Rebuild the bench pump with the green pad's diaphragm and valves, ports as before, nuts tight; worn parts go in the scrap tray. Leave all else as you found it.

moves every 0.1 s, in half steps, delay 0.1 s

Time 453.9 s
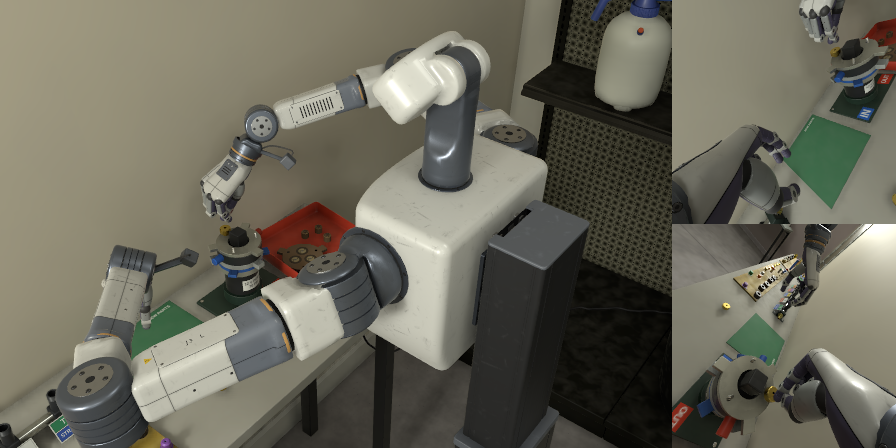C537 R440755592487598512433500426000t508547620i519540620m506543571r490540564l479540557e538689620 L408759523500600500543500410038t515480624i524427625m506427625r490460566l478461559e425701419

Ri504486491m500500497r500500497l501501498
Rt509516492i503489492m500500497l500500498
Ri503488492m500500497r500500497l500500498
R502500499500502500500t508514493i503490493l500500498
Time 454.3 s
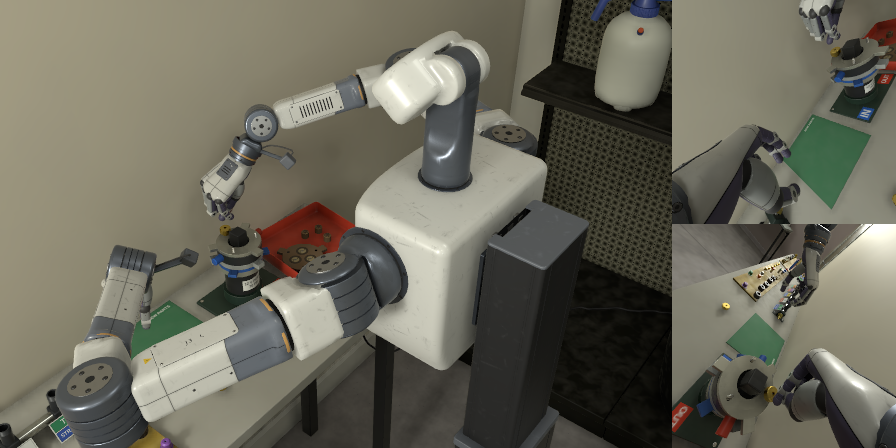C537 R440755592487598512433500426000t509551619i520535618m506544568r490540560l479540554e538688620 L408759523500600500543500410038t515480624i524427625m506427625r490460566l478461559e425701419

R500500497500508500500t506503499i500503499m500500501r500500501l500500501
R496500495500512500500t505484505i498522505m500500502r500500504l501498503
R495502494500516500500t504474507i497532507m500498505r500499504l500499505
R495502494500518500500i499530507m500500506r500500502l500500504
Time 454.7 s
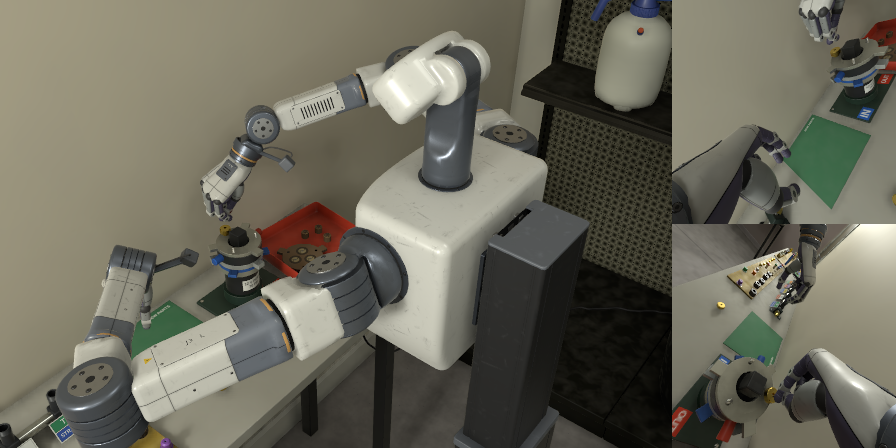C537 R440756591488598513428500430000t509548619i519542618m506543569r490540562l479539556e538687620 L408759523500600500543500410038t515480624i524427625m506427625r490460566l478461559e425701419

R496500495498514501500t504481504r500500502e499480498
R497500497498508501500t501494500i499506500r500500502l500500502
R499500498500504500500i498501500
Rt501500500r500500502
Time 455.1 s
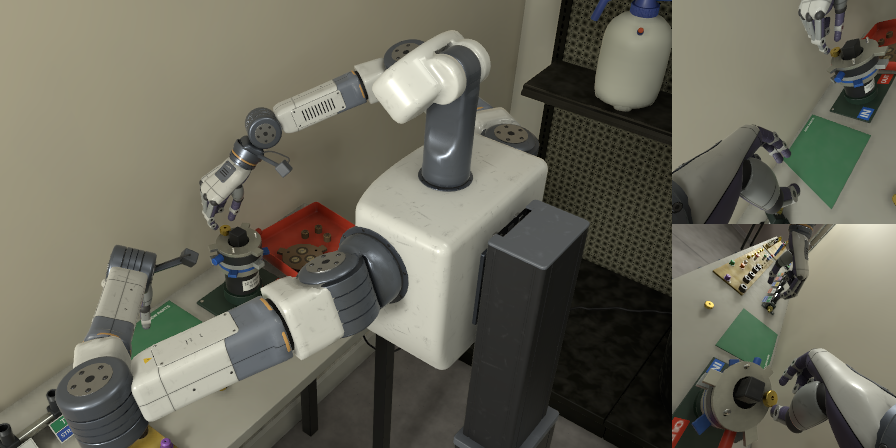C537 R439756590489599513422500437016t513525625i517569624m506543574r490539565l478539559e537684620 L408759523500600500543500410038t515480624i524427625m506427625r490460566l478461559e425700419

Ri499500501r500501501
Rt501500500
R501500502
Rt501500499i499499500
hold
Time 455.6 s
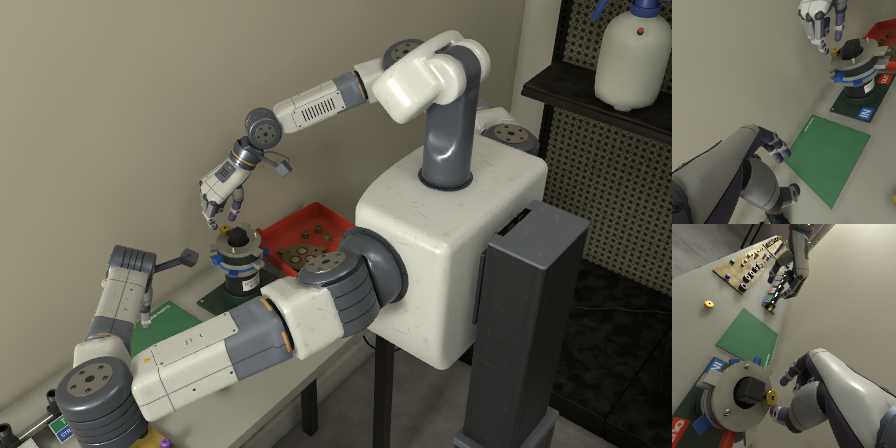C537 R439756590489598513422500437016t514525625i516569625m506544574r490540566l478539560e537684619 L408759523500600500543500410038t515480624i524427625m506427625r490460566l478461559e425700419

hold
hold
R501512502500502500500
R503524503
R503528503
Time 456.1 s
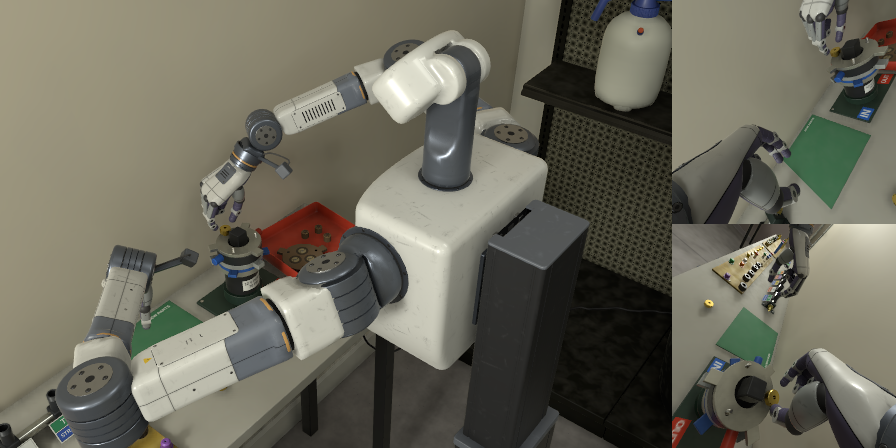C537 R439757590489599513422500438016t515525624i515569625m506544574r490540566l478539560e537684620 L408759523500600500543500410038t515480624i524427625m506427625r490460566l478461559e425700419

R501522502
R500512500
hold
hold
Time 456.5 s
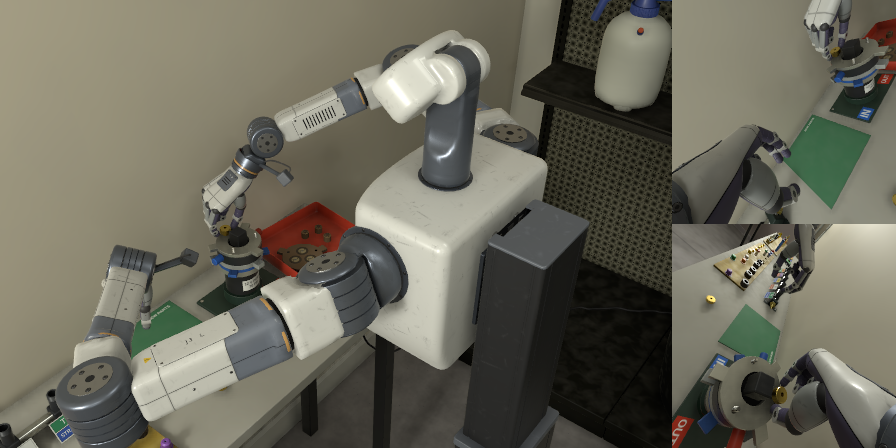C537 R439761591489599513422500438016t515525624i515569625m506544574r490540566l478539560e537687620 L408759523500600500543500410038t515480624i524427625m506427625r490460566l478461559e425700419

hold
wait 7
R500500500500494500500
R500500500500486500500
R501500502500478500500
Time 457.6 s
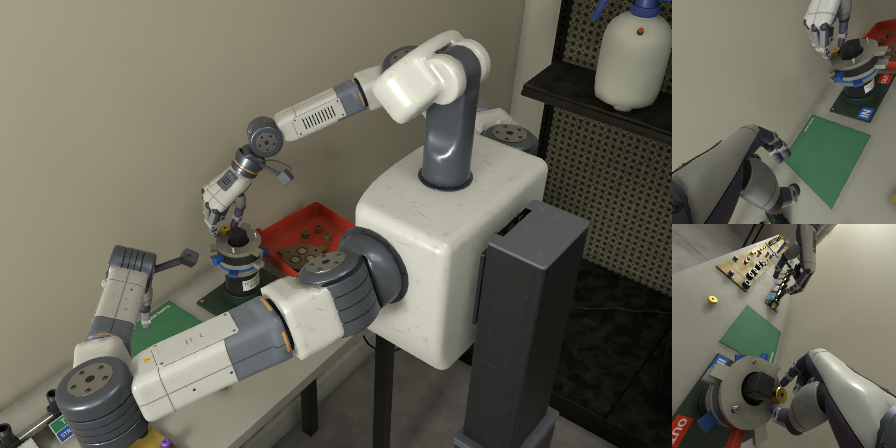C537 R440761591489599513424500435016t515525624i515569625m506544574r490540566l478539560e537687620 L408759523500600500543500410038t515480624i524427625m506427625r490460566l478461559e425700419

R500500503500470500500
R500500500500466500500
R500500500500466500500
R500500500500466500500e485516492
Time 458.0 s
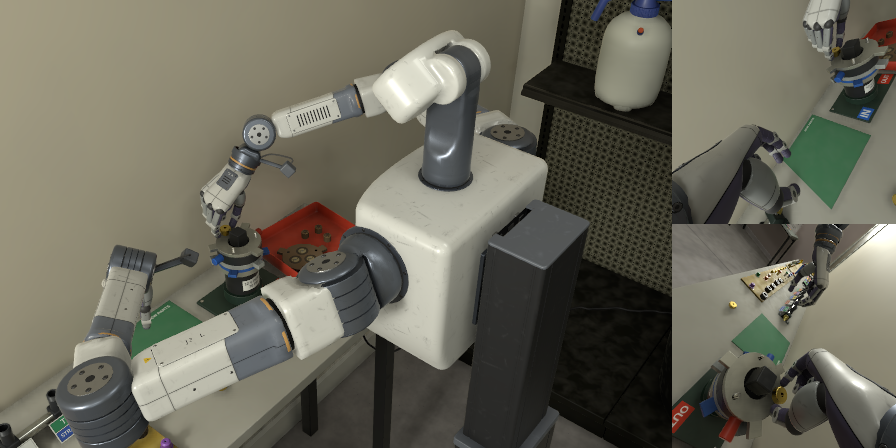C537 R439761591486598510440500420016t515525624i515569625m506544574r490540566l478539560e537693619 L408759523500600500543500410038t515480624i524427625m506427625r490460566l478461559e425700419

R500502500500468500500
R500500500500472500500
R501500502500476500500
R501500502500482500500
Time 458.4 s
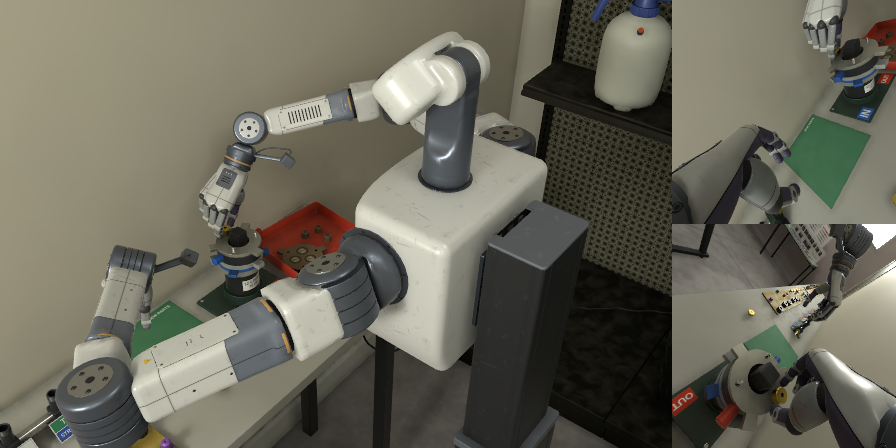C537 R440761591484598507459500409016t515525624i515569625m506544574r490540566l478539560e533697617 L408759523500600500543500410038t515480624i524427625m506427625r490460566l478461559e425701419

R500502500500488500500
hold
R498500501
hold
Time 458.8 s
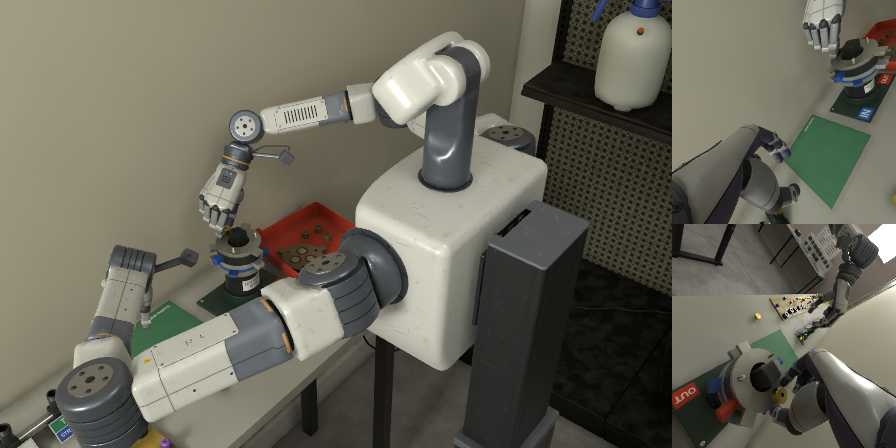C537 R439761591483598505466500406016t515525624i515569625m506544574r490540566l478539560e532698616 L408759523500600500543500410038t515480624i524427625m506427625r490460566l478461559e425701419

hold
Rt501504500i500496500
hold
Rt500504500i500496500
Rt500499500i500496500
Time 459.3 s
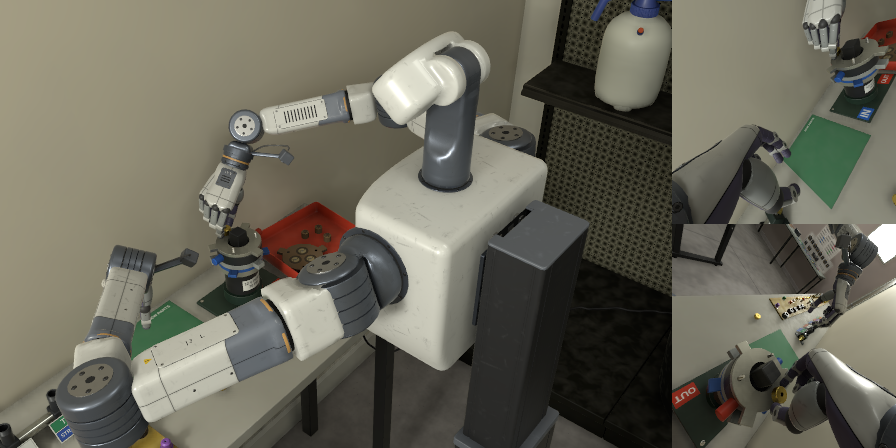C537 R439761591483598506466500406012t515528624i515566625m506544574r490540566l478539560e532698616 L408759523500600500543500410038t515480624i524427625m506427625r490460566l478461559e425701419

Ri500498500
Rt501511497i501489497m500500499r500500499l501500499
Rt502523493i503479492m500500497r500500497l501500497
Rt502523493i504479492
R502500499500502500500t502523492i504478491m500500497r500500497l501500497
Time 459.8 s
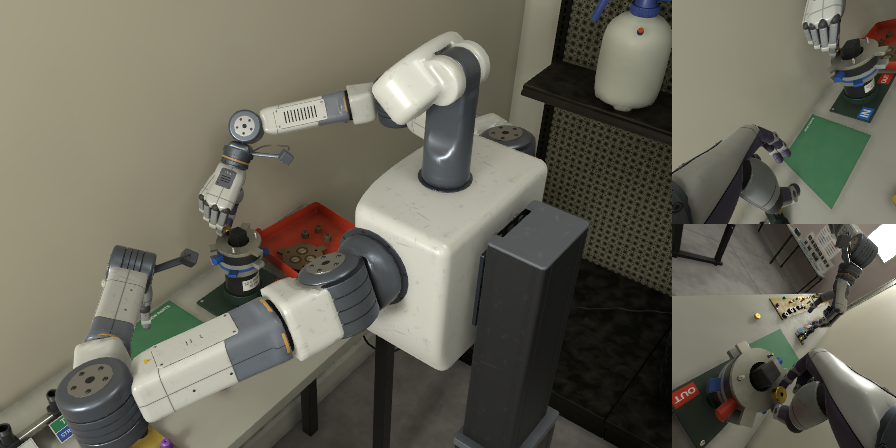C537 R439761591483598506466500406009t515530624i515563625m506544572r490540564l479539558e532698616 L408759523500600500543500410038t515480624i524427625m506427625r490460566l478461559e425701419

R502500499500514500500t502522493m500500497r500500497l501501497
R503500497500526500500t503525491i504475490m500500497
R502500499500534500500t505529489i505473488m500500497r500500497l500500498e522478513
R500500500500538500500t506531487i506471487m500500497l500500498
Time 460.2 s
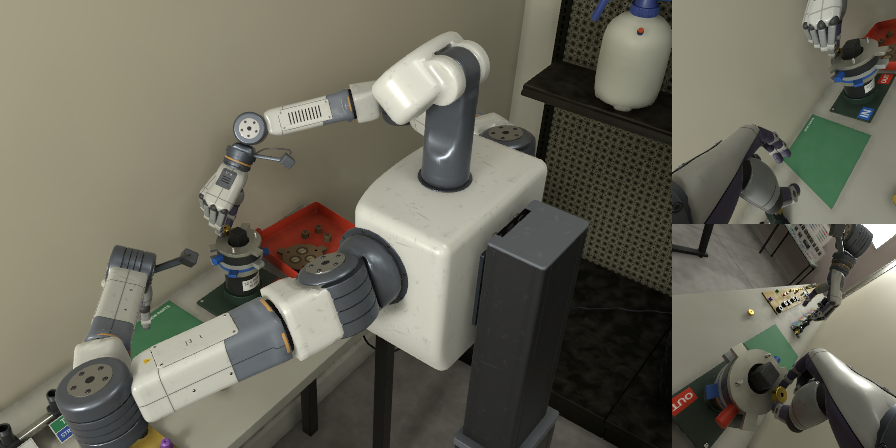C537 R439761591484598508454500411008t513530624i515562625m507544569r491540561l480540555e534697617 L408759523500600500543500410038t515480624i524427625m506427625r490460566l478461559e425701419

R500500500500538500500m500500497r499501497l500500498
R500500500500538500500m500500497l500501498
R498498501500540500500i505472487m500500497
R498498501500540500500
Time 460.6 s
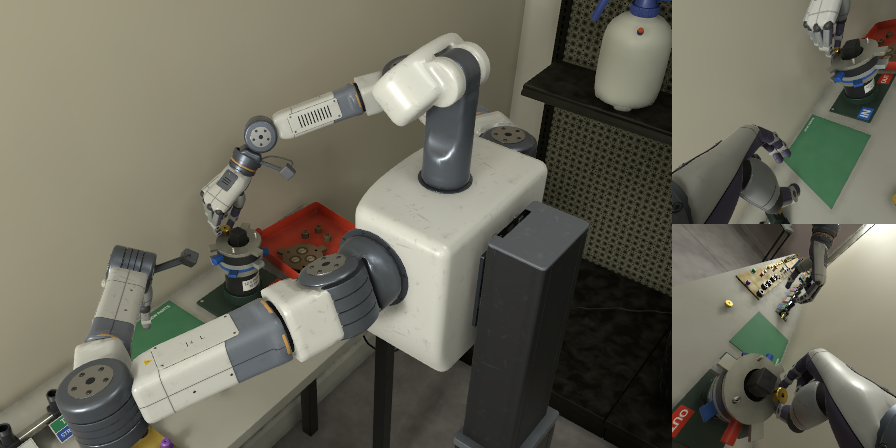C537 R440761591488599512431500428007t510530624i515562625m507544565r490541558l479540552e537692619 L408759523500600500543500410038t515480624i524427625m506427625r490460566l478461559e425701418

R498498501500540500500t512530487m500501498r500501499l500501499
R500498500500538500500e488444492
R500498500500530500500
R498500501500520500500t515530487r500501499
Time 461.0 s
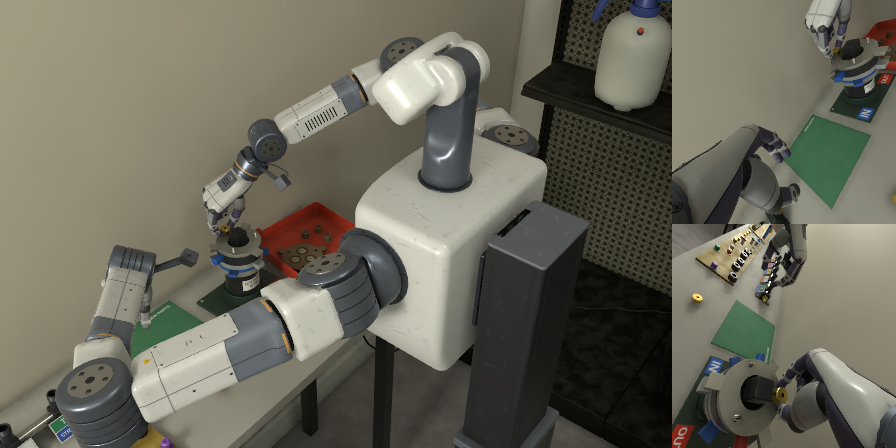C537 R439761591491599514414500449007t508531623i519561625m507545563r490542557l478541551e536682619 L408759523500600500543500410038t515480624i524427625m506427625r490460566l478461559e425701419

R498500501502516499500
R500498503502514499500t517531487r500501499
R500500500500500500500
Rt519531487
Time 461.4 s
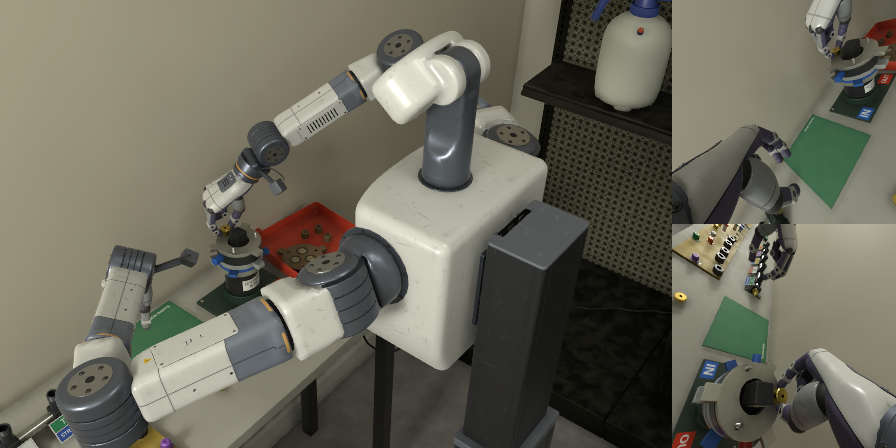C537 R439761590493599515409500458007t507531623i519561624m507545563r490542556l478541551e534678618 L408759523500600500543500410038t515480624i524427625m506427625r490460566l478461559e425701419

hold
Rt520532486i502474488
hold
Rt519530488i502475489
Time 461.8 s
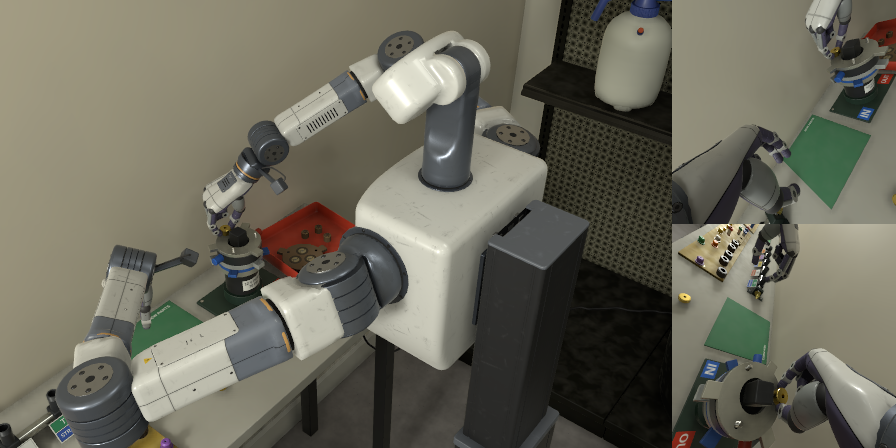C537 R439761590492599515411499455008t508530623i517561625m507545563r490543556l478541551e535679618 L408759523500600500543500410038t515480624i524427625m506427625r490460566l478461559e425701419

Rt507514496i503488496
Rt496499500i502500500
Rt496497500i502502500
Rt497495500i501503500
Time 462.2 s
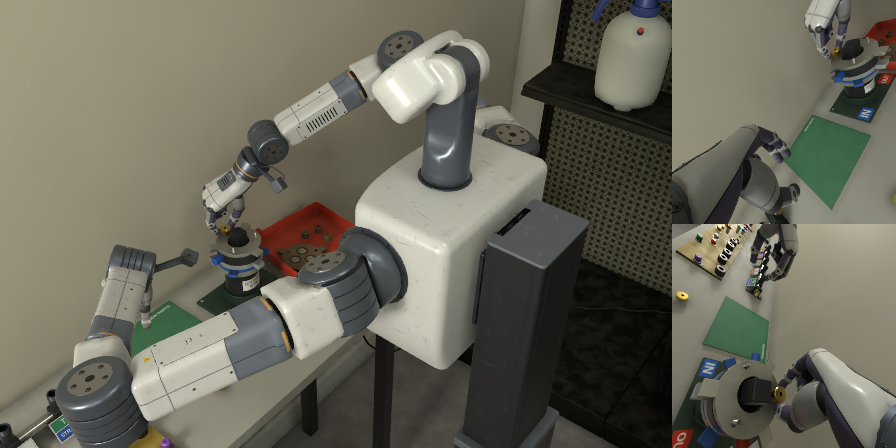C537 R439761591492599515410499456009t509530624i517563625m507545562r490543556l478541551e535679618 L408759523500600500543500410038t515480624i524427625m506427625r490460566l478461559e425701419

Rt502491500i500507500m500499504r500498502l500499502
Rt505493500i498509500m500498507r500498506l500498505
Rt506497500i498504500m500498507r500499505l500499504
Rm500500506r500500503
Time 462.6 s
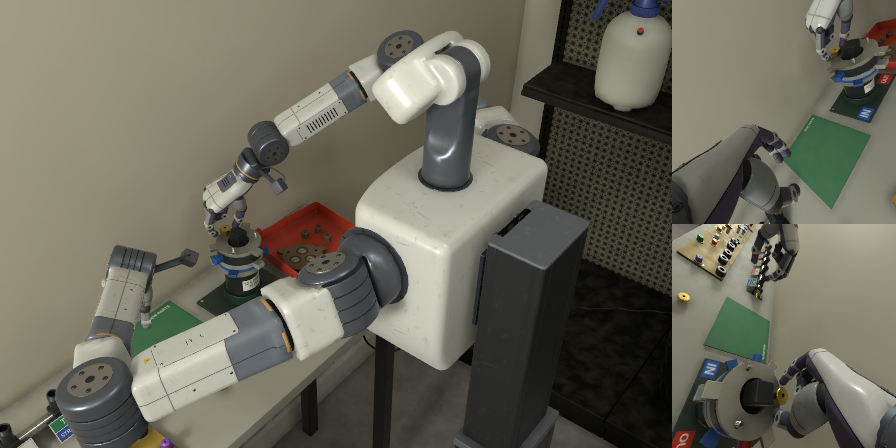C537 R439761590492599515410500456021t511521624i517571625m507543568r490541560l478540554e535678618 L408759523500600500543500410038t515480624i524427625m506427625r490460566l478461559e425701419

R500488500t503501500i499499500m500501505r500500502l501500502
R500472500t502501501r500500502
R500460497r500500502l500500502
R499456493r500500502l500500502
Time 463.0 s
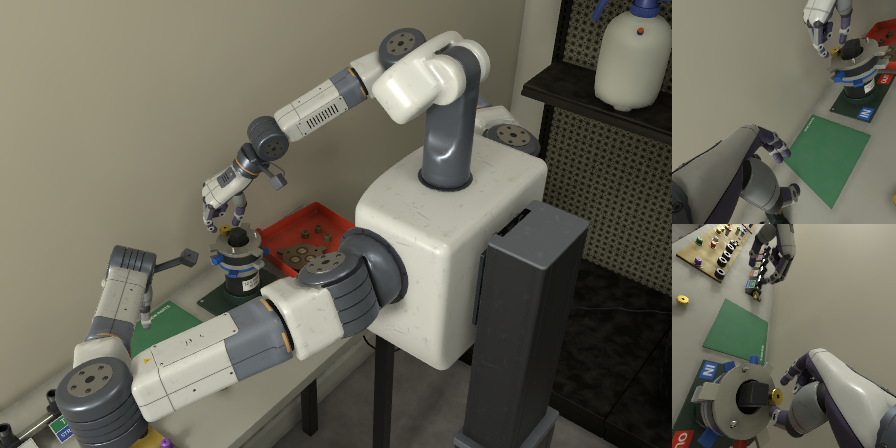C537 R439758590492599515410500456020t515522624i515571625m507544573r490541563l479540557e535677618 L408759523500600500543500410038t515480624i524427625m506427625r490460566l478461559e425701419

R499462472499508498500r500500502
R501472442496516498500r500500502e480454480
R503492416496520498500l500500501
R502514404495524497500r500499501
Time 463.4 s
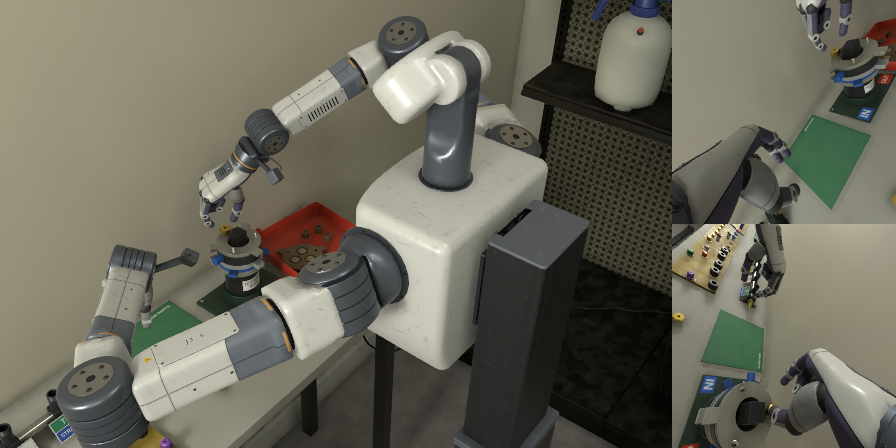C537 R440750582494599514407499463020t515523625i515571625m507544574r490541565l478540558e534670616 L408759523500600500543500410038t515480624i524427625m506427625r490460566l478461559e425701419

R502532401493528498500
R502544404493528498500l501499501
R502550409493526498500
R502554409494528500500
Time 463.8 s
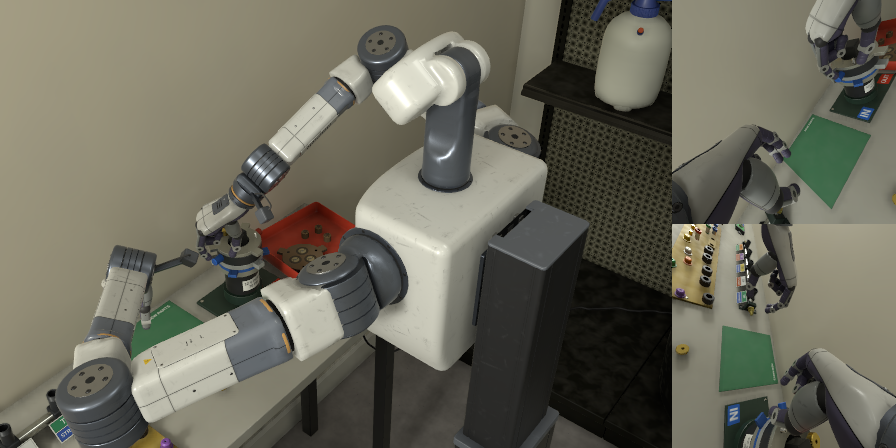C537 R440758561498599511402500481020t515523625i515571625m507544574r490540566l479539560e524672610 L408759523500600500543500410038t515480624i524427625m506427625r490460566l478461559e425701419

R502554409494528500500
R502554409493526501500
R503556411493526501500e449558449
R505556410493526501500
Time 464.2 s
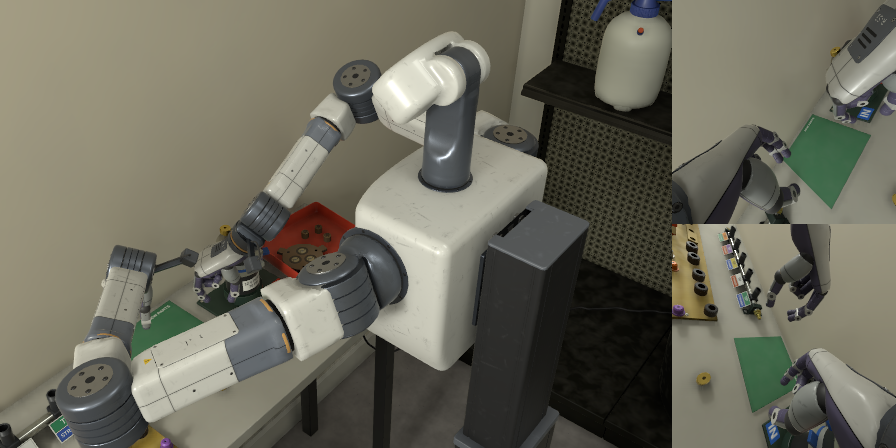C537 R441770541500600506400500501020t515523625i515571625m507544574r490540566l479539560e512686602 L408759523500600500543500410038t515480624i524427625m506427625r490460566l478461559e425701419

R503554414494526500500e461588439
R503556416494526500500e481618443
R503558432496520501500e497624447
R503558451497514503500e511614454
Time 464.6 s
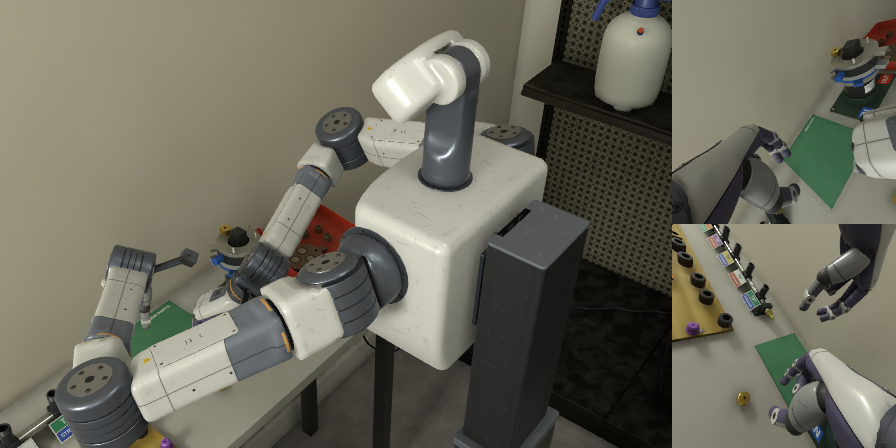C537 R442782522501600501402501520020t515523625i515571625m507544574r490540566l479539560e504705589 L408759523500600500543500410038t515480624i524427625m506427625r490460566l478461559e425700419

R501548470498510501500e517586467
R501538486e520564480
R502524496e516538491
hold
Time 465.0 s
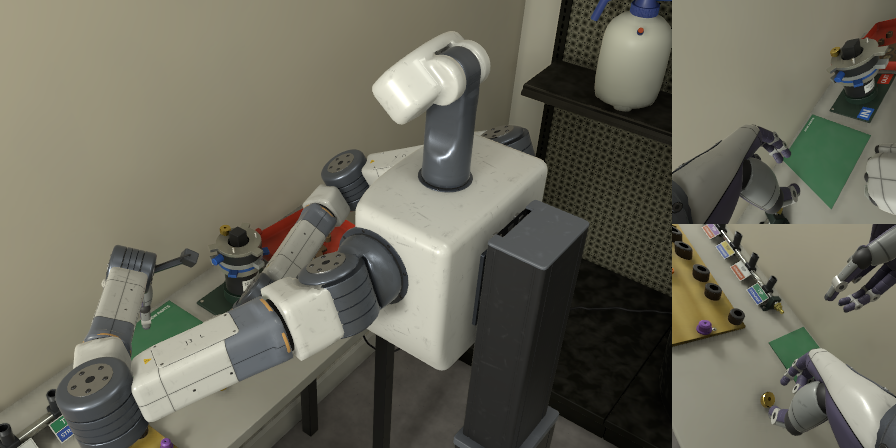C537 R442791517501600500403501526020t515523625i515571625m507544574r490540566l479539560e507725582 L408759523500600500543500410038t515480624i524427625m506427625r490460566l478461559e425701419

hold
hold
hold
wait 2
R500512497e510520497
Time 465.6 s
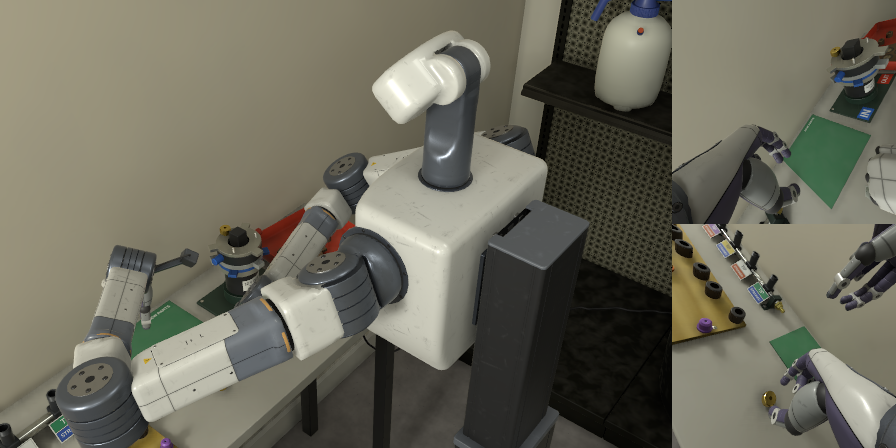C537 R442792517500600500403500526020t515523625i515571625m507544574r490540566l479539560e508727581 L408759523500600500543500410038t515480624i524427625m506427625r490460566l478461559e425701419

R500524497498500501500e521540490
R500532500e527548488
R498530501e524544488
R500526500e519536489
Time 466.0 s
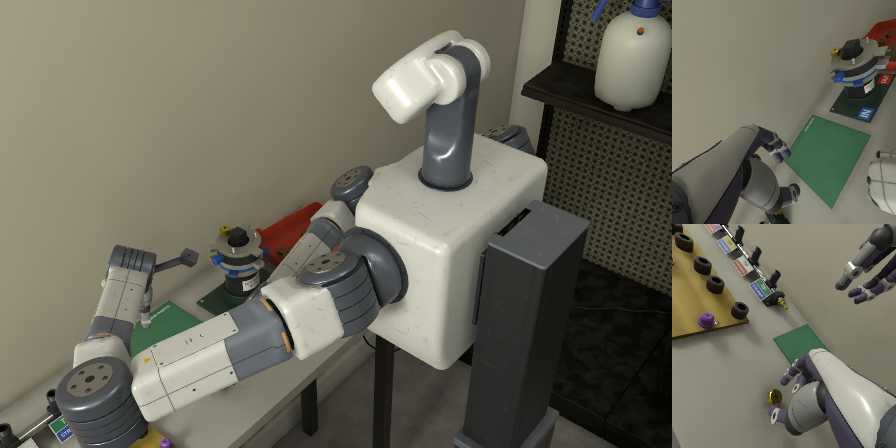C537 R442797517500600500403500526020t515523625i515571625m507544574r490540566l479539560e511733580 L408759523500600500543500410038t515480624i524427625m506427625r490460566l478461559e425700419

R500520500e515526490
R502512499e509514495
Re503504497
hold
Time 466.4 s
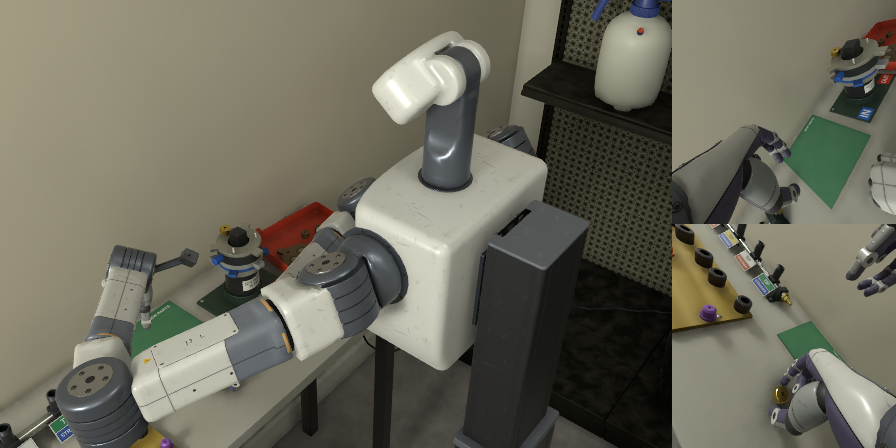C537 R442801517500600500403500526020t515523625i515571625m507544574r490540566l479539560e515739578 L408759523500600500543500410038t515480624i524427625m506427625r490460566l478461559e425701419

hold
Rt500506500i500497501
hold
Rt500506500i500495500
Rt500505500i500493500
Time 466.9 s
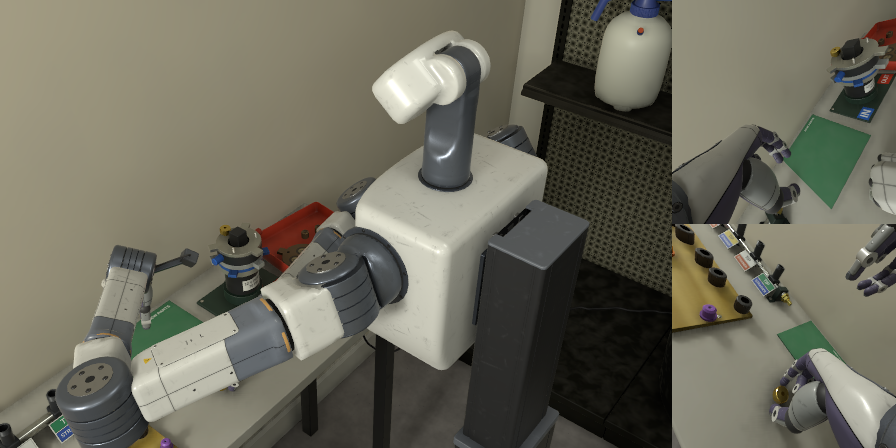C537 R442801517500600500403500526015t515527625i515569626m507544574r490540566l479539560e515739578 L408759523500600500543500410038t515480624i524427625m506427625r490460566l478461559e425701419

Rt500505500i500493500
Rt500501499i500498499
Rt501508497i501493497m499500499r500501499l500500499
Rt501514495i502487495m500500497r500500497l500500497
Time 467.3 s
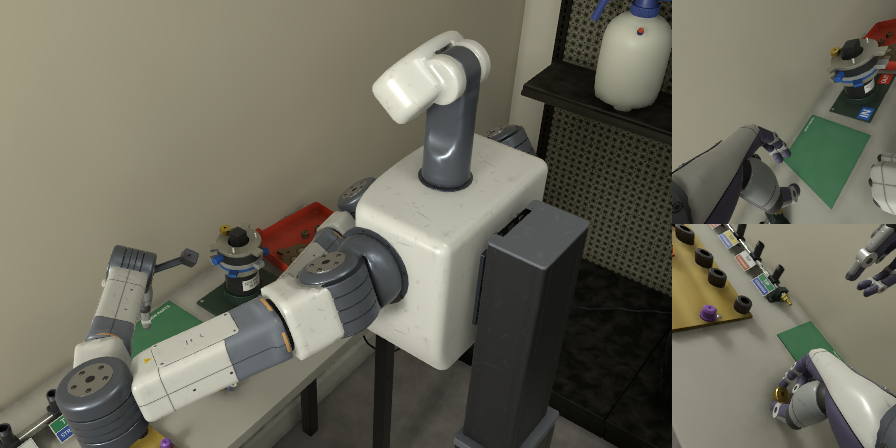C537 R442800517500600500403500526010t515529625i515565626m507544574r490540566l479539560e515739578 L408759523500600500543500410038t515480624i524427625m506427625r490460566l478461559e425701419

Rt502518495i503484495l501500497
Ri502484495m500500497r500500497
Rt502516495m500500497r500500497l501501497
Rm500500497r500500497
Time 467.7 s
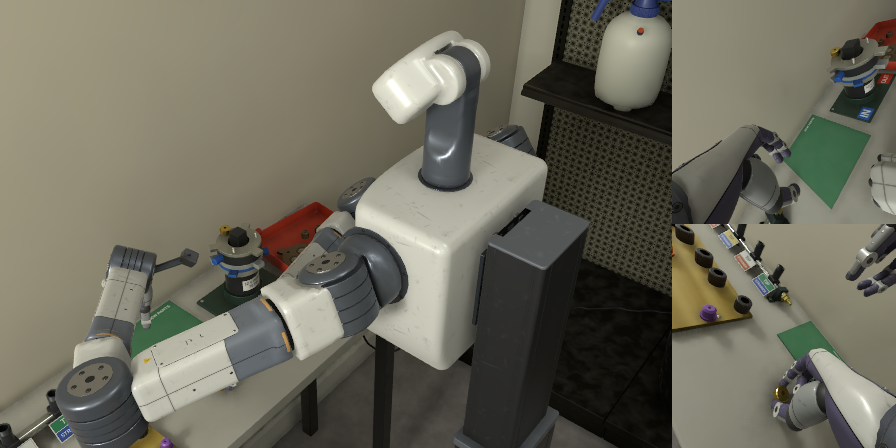C537 R442800517500600500403500526008t515531624i516564625m507544571r490540563l479539557e515739578 L408759523500600500543500410038t515480624i524427625m506427625r490460566l478461559e425701419

Rm500500497r500500497l500500498
R500496500m500500497r500500497l500500498
R498484501e506508500
R500468503m500500497r499501498l500501498e513514500
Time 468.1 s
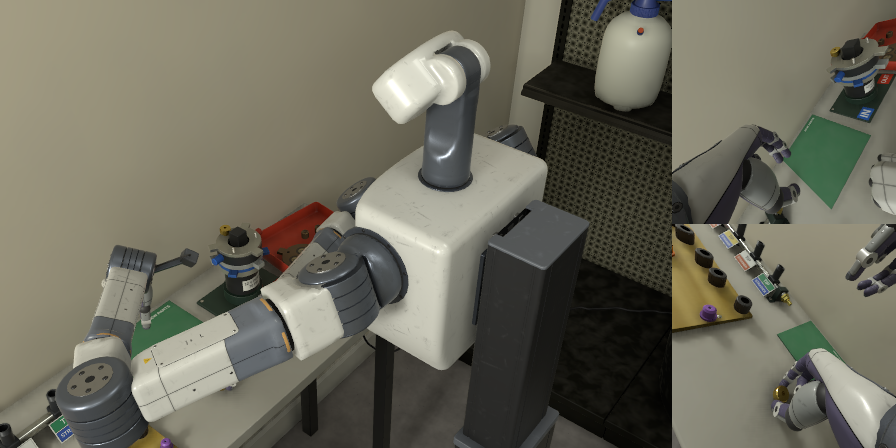C537 R442800516500600500403500526008t515531624i515564625m507544567r491540559l479539554e515739578 L408759523500600500543500410038t515480624i524427625m506427625r490460566l478461559e425701419

R501456510e521520503
R502448524500498500500e519508516
R503444544m500501498r500501499l500501499
R502442558500498500500
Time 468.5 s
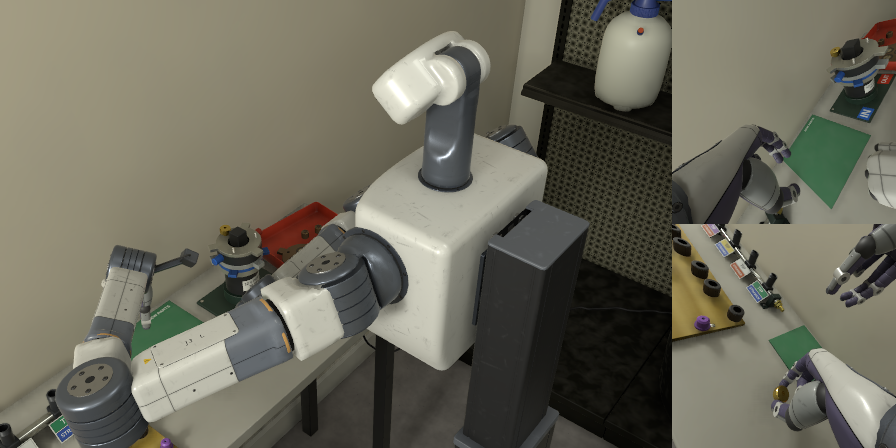C537 R442791519500600500403500525008t515531624i515564625m507544564r490540557l479540552e518742579 L408759523500600500543500410038t515480624i524427625m506427625r490460566l478461559e425701419

R503442571500496500500
R505440580r500502499l500501499
R505438583500496500500
R505438583
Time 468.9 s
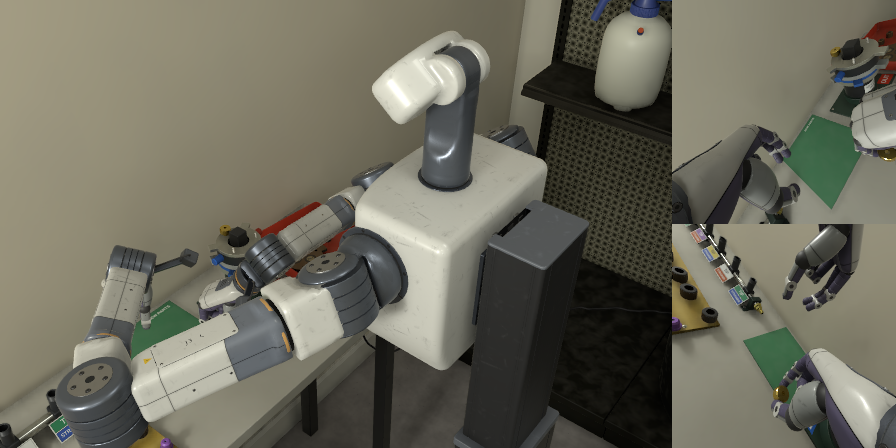C537 R443779534499600500403499523009t515531624i515564625m507545562r490542556l478541551e522736591 L408759523500600500543500410038t515480624i524427625m506427625r490460566l478461559e425701419

R505440583500496497500e528454558
R505440583e529452556
R505438583500496500500e533454551
R505440583e537458547
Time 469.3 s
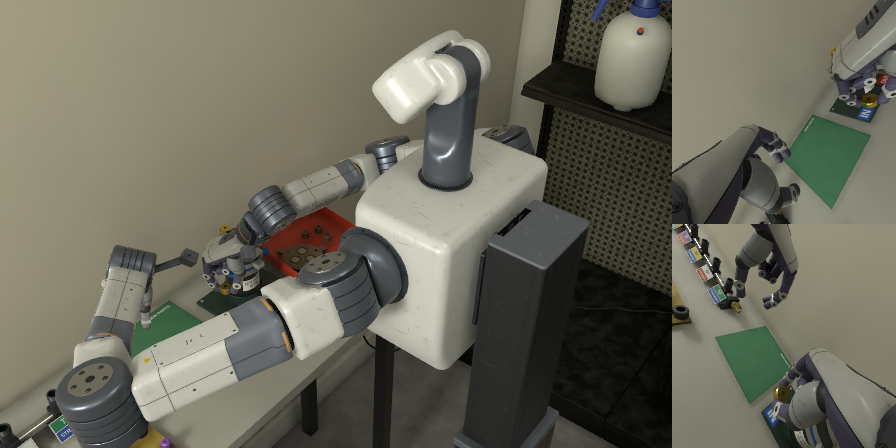C537 R444765552500600500402500520009t515531624i515564625m507545562r490543556l478542551e529726604 L408759523500600500543500410038t515480624i524427625m506427625r490460566l478461559e425701419

R503444581500496500500
R505452577
R505478564500498500500
R502506546
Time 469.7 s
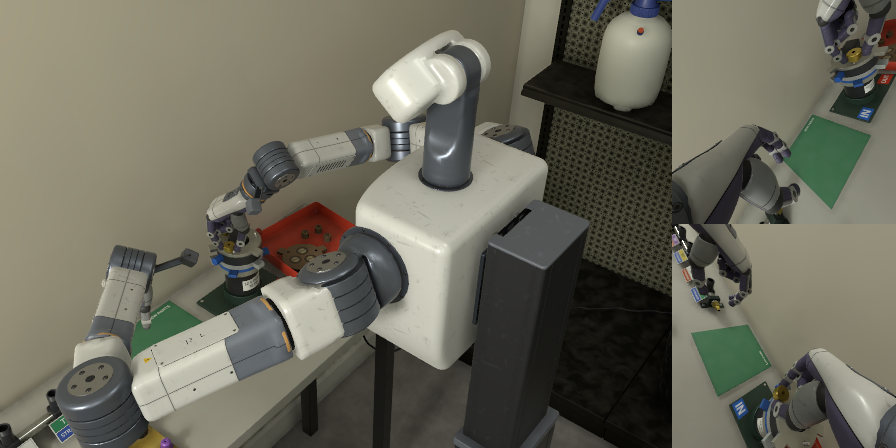C537 R445753569500600500402500518009t515531624i515564625m507545562r490543556l478542551e537718613 L408759523500600500543500410038t515480624i524427625m506427625r490460566l478461559e425700419

R501524523
R501526507
R500516500
hold
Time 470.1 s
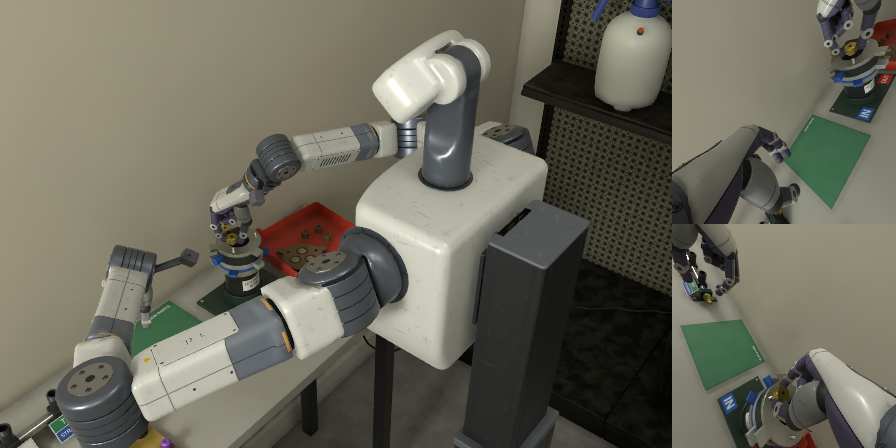C537 R445756576500600500401500517009t515531624i515564625m507545562r490543556l478542551e541719615 L408759523500600500543500410038t515480624i524427625m506427625r490460566l478461559e425700419

hold
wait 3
R500502497
R502506496
R502508499
